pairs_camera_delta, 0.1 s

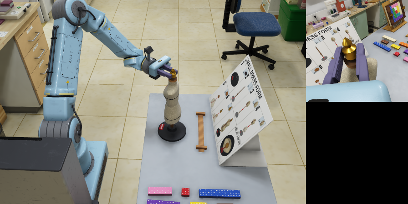R 64 -103 1102, 76 40 -51, -65 51 -56, 24. Base. Camera 971, -3 -75 -66

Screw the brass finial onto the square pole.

position x=+0 y=+4 z=+4 grip=-24
